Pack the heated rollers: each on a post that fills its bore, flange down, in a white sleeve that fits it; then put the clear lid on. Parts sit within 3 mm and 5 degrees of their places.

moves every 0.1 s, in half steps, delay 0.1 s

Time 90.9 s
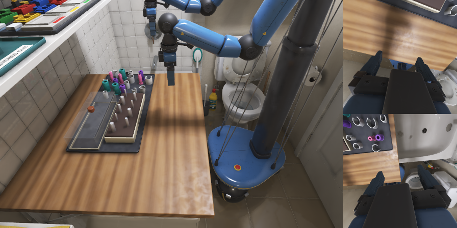C541 R466602552500600500496500600094e542569546 L492617445500600500496500600094e568580437

hold
R500502500 L500502500
R500512500e500512500 L500512500e500512500
R500524500e500528500 L502524500e500528500
R502536500e500540500 L502536500e500540500
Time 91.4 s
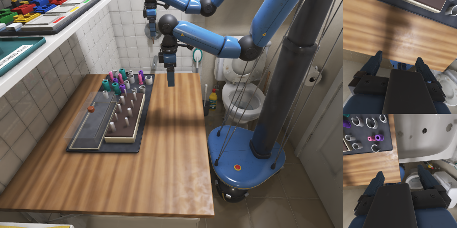C541 R466604552500600500496500600094e542569546 L492619445500600500496500600094e568581437

R500544500e502542500 L500546500e500542500
R500552500e502542500 L500552500e502542500
R500548500e502542500 L500548500e502542500
R500542500e500542500 L500542500e500542500
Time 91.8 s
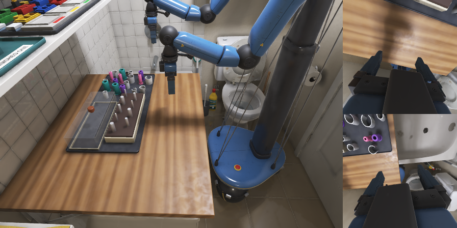C541 R466615552500600500496500600094e542579546 L492630445500600500496500600094e569590437

R500538500e500542500 L500538500e500542500
R500540498e500542500 L500540500e500542500
R500540500e500542500 L500540500e500542500
R500542500e500542500 L500542500e500542500
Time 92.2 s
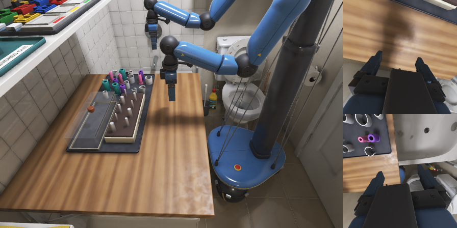C541 R466624552500600500496500600094e542588546 L492639445500600500496500600094e569599437

R500540500e500542500 L500542500e500542500
R502542500e500542500 L502542500e500542500
R502540500e500542500 L502540500e500542500
R500540500e500542500 L500538500e500542500
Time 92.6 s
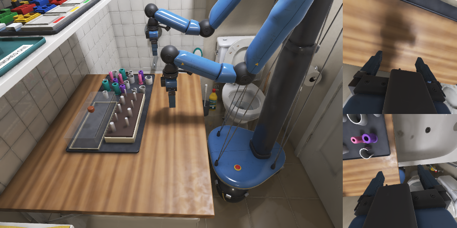C541 R466633552500600500496500600094e542597546 L492649445500600500496500600094e569609437

R500540500e500542500 L500540500e500542500
R500536500e498540500 L500536500e500540500
R500526500e496536499 L500526500e498538500
R500512500e498522500 L500512500e498524500
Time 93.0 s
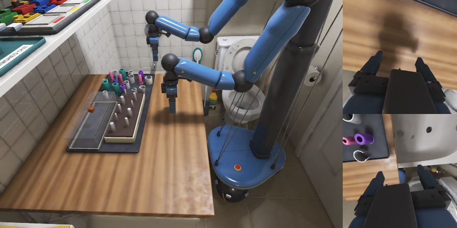C541 R466642552500600500496500600094e542607546 L492657445500600500496500600094e569618437

hold
hold
hold
hold
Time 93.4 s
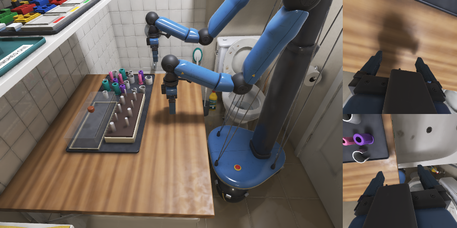C541 R466642552500600500496500600094e542609546 L492658445500600500496500600094e568621437

L500502500
B500500502
B500500508
B500500518
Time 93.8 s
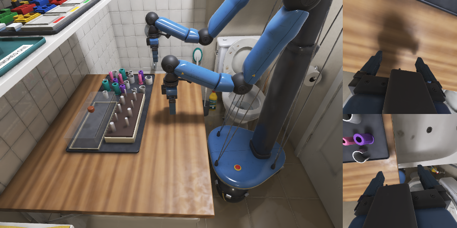C541 R466643552500600500495500600094e542609546 L492658445500600500495500600094e568621437

B499501527
B499501536
B499501544
B499501552
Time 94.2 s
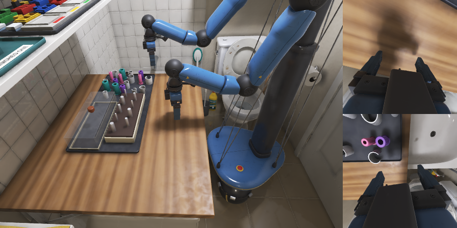C541 R462643540500600500488500599094e538609539 L496658436500600500488500599094e573621433

B498501558
B498501564
B498501569
B498501573
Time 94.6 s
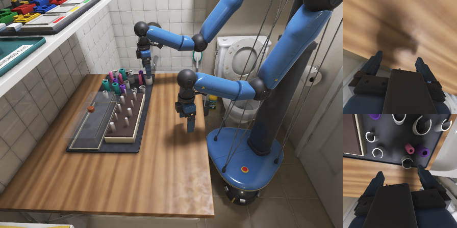C541 R455643507500600500468500595094e531609524 L510658411500600500468500595094e584621426

B498502576
B498502579
B498501580
B498501580
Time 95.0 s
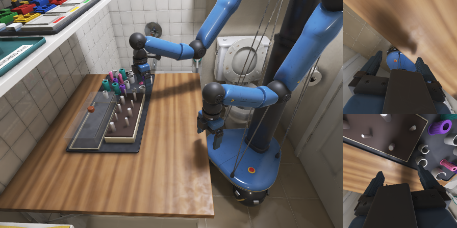C541 R457643467500600500447500584094e526609502 L532658387500600500447500585094e600621419

B498501579
B498502576
B498502573
B498501569
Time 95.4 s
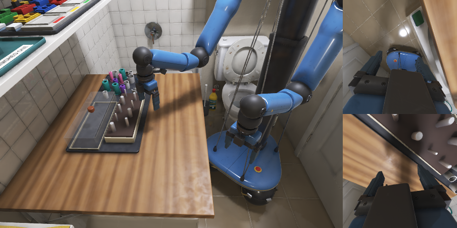C541 R467643429500600500428500569094e526609479 L560658369500600500428500569094e618621416

B499501563
B499501557
R500500502 B499501550
B499500542
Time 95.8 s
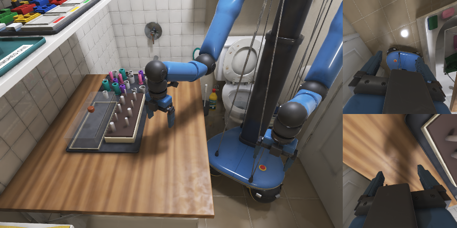C541 R482643401500600500416500554094e530609461 L584658360500600500416500554094e633621417

B499501534
B499501526
B499500517
B500500508
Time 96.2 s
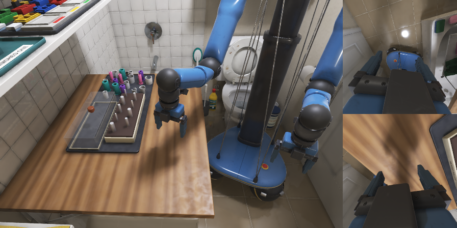C541 R492643388500600500411500546094e534609451 L597658357500600500411500546094e642621419

hold
hold
hold
hold
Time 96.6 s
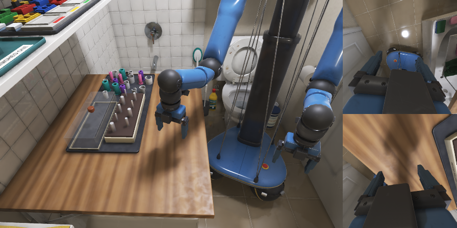C541 R492643387500600500411500545094e535609450 L598658357500600500411500545094e643621419

R482498528496508501460
R461500557493518505460
R446500575491524507460
R439500584489526506460
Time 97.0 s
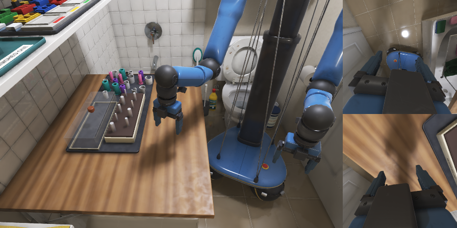C541 R487643395497600496415500553079e535612455 L598658357500600500411500545094e642621419

R436500587489526506469
R436500589491526509500
R436500587493526509500
R436500587493528509500
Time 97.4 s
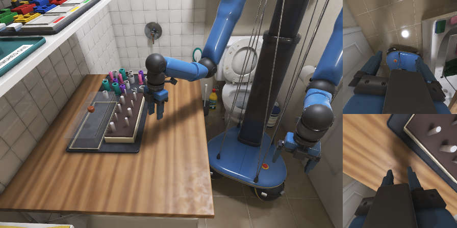C541 R473643415490599489428500569041e534617467 L598658357500600500411500545094e642621419

R436500587492528511500
R436500589492526511500
R434498589492526511500
R436498589494528511500
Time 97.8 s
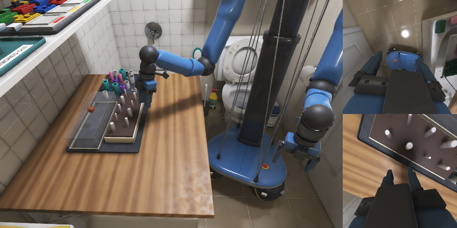C541 R458643434480597486443501582041e534619476 L598658357500600500411500545094e643621419

R436498589494528513500
R436498589494526513500
R436500589496526514500
R436500589498528514500
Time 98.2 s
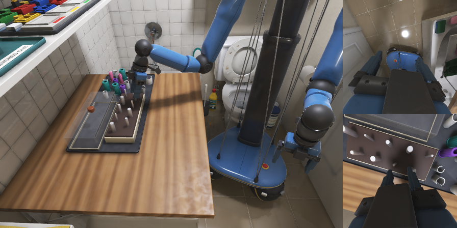C541 R444642454469594486462501592041e532620483 L598658357500600500411500545094e643621419

R435498591498528514500
R435498591496528512500
R435498591498526512500
R438500590500526514500
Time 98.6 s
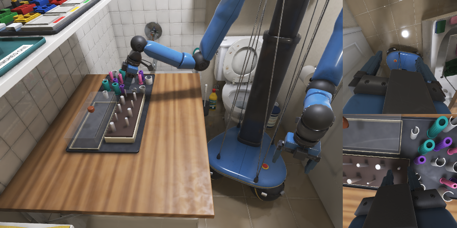C541 R430642475458590492482500598041e529619489 L598658357500600500411500545094e643621419

R448504573500522512500
R464508551499516508500
R482510528499508504500
R495508507
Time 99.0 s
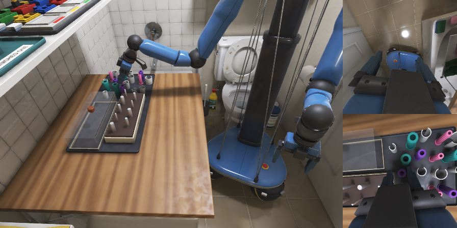C541 R420644489451587498496500600041e525618493 L598658357500600500411500545094e643621419

hold
R500500498
hold
hold
R500516498
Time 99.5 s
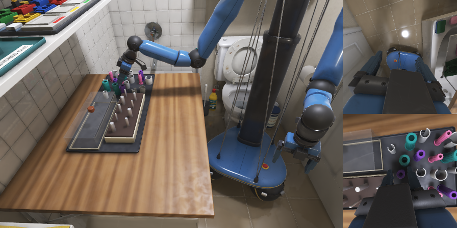C541 R420645489450587498496500600041e525618493 L598658357500600500411500545094e642621419

R501534496
R500546498
R500546500500500502483
R502532500
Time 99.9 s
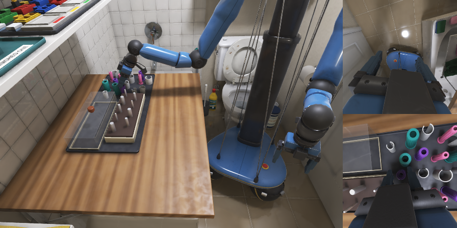C541 R420651489450587498496500600041e527618493 L598658357500600500411500545094e642621419

R502516500500500500500
R500506500
hold
hold
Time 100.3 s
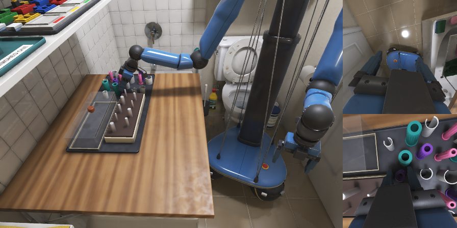C541 R420656489450587498496500600041e528619493 L598658357500600500411500545094e642621419

hold
hold
hold
R500468500
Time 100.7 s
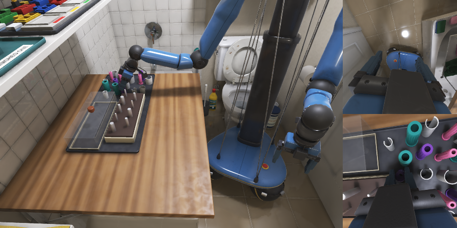C541 R420656489450587498496500600027e528619493 L598658357500600500411500545094e642621419

R500434498
R502414488500498500500
R504408474500494500500
R507414453500490500500
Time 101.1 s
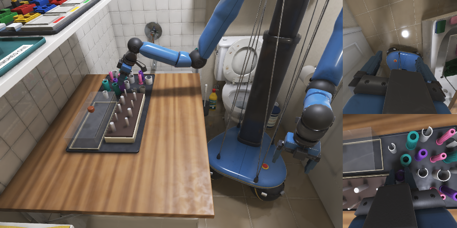C541 R420644488450586498496500600027e525618492 L598658357500600500411500545094e642621419

R509430431500486500500
R511458413500484498500
R511480401500482500500
R512492397500480500500
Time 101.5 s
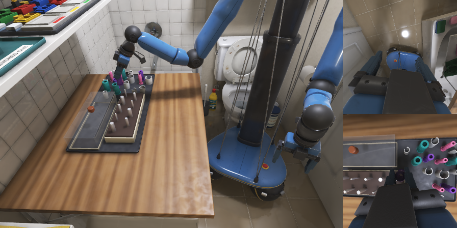C541 R422629474451587493486500599027e521615488 L598658357500600500411500545094e642621419

R514496397500478500500
R514498397498478500500
R515500401498480500500
R512504421500484500500
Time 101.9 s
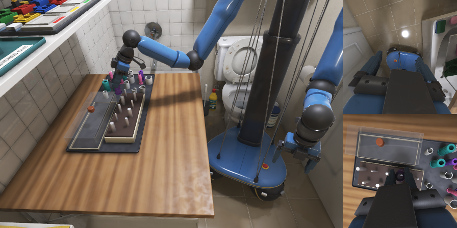C541 R424628450452587486471500596027e520614480 L598658357500600500411500545094e642621419

R508508447500490500500
R504508474500494500500
R501506492
hold
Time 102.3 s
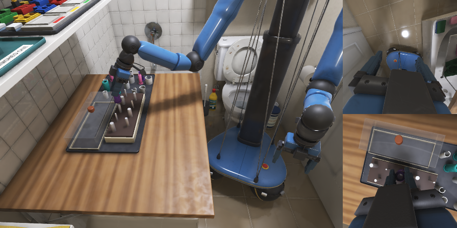C541 R426629438454587482462499593027e520613476 L598658357500600500411500545094e642621419

R500500502
hold
hold
R500514500
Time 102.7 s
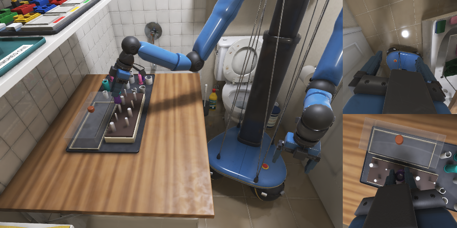C541 R426630438454587482462499593027e520613476 L598658357500600500411500545094e642621419

R502528502
R502534502
R500534500
R500542500
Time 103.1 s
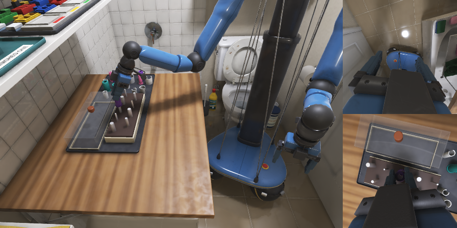C541 R426636438454587482462499593027e522614477 L598658357500600500411500545094e642621419

R502548500
R502538500
R500524500498500500510
R500512502
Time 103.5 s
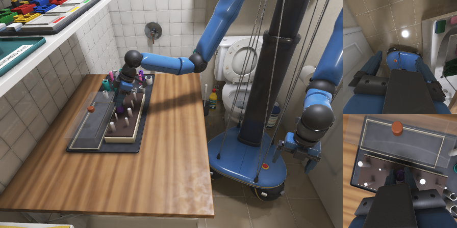C541 R426645438454587482462500593027e524615478 L598658357500600500411500545094e642621419

R502506502500500500500
hold
hold
hold
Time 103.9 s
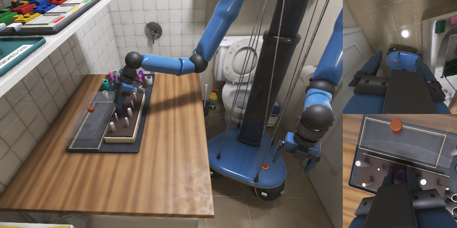C541 R426646438454587481462500593037e525616478 L598658357500600500411500545094e642621419

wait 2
R500466500
R499434504500502500503
R502428525500510500500
R508442552500520500500
